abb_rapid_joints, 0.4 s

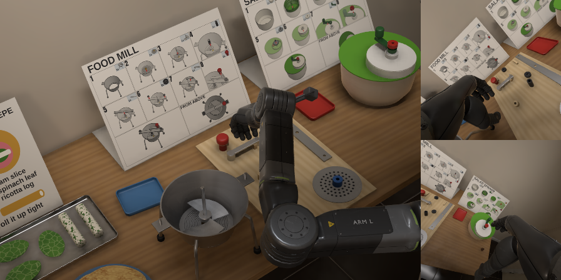R joints 138 14 -70 82 -91 111 -112, 437 -10 442, 0 0 -100, 100 0 0, 96, tips 15 -12 123, 21 106 124, 4 106 125, -13 107 122, -28 104 102. L joints 133 77 -111 105 82 -68 32, 510 412 177, 0 0 -100, -100 -5 0, 36, tips 15 -21 125, 21 -72 125, 4 -72 126, -13 -73 121, -27 -75 109. Torso joints 196. Base. Camera -566 945 1350, 67 -26 -70, -41 -91 -6
T_ROB_R: MoveAbsJ [137.8,13.8,-70.1,81.7,-90.5,110.6,-111.8], vmax, fine, tool0;
T_ROB_R: g_MoveTo 96.0;
T_ROB_R: Set_thumb [15.0,-12.0,123.1];
T_ROB_R: Set_index [21.1,105.6,124.2];
T_ROB_R: Set_middle [4.0,106.2,125.3];
T_ROB_R: Set_ring [-12.5,106.7,121.6];
T_ROB_R: Set_little [-28.2,104.4,102.2];
T_ROB_L: MoveAbsJ [133.2,77.0,-111.3,104.7,81.7,-68.5,31.7], vmax, fine, tool0;
T_ROB_L: g_MoveTo 36.3;
T_ROB_L: Set_thumb [15.3,-20.9,124.7];
T_ROB_L: Set_index [21.2,-72.3,124.9];
T_ROB_L: Set_middle [3.6,-72.2,125.5];
T_ROB_L: Set_ring [-12.8,-72.9,121.3];
T_ROB_L: Set_little [-27.4,-74.9,109.2];
Set_torso [195.7];
Set_base [0.0,0.0,0.0];

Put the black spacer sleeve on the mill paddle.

T_ROB_R: MoveAbsJ [137.7,13.8,-70.1,81.8,-90.5,110.6,-111.7], vmax, fine, tool0;
T_ROB_L: MoveAbsJ [124.2,65.7,-113.1,105.3,74.4,-60.0,45.9], vmax, fine, tool0;
T_ROB_L: Set_thumb [15.4,-20.9,124.8];
T_ROB_L: Set_index [21.2,-72.6,124.9];
T_ROB_L: Set_middle [3.5,-72.1,125.6];
T_ROB_L: Set_ring [-12.9,-72.8,121.4];
T_ROB_L: Set_little [-27.4,-74.8,109.2];
Set_base [-0.1,0.0,0.0];
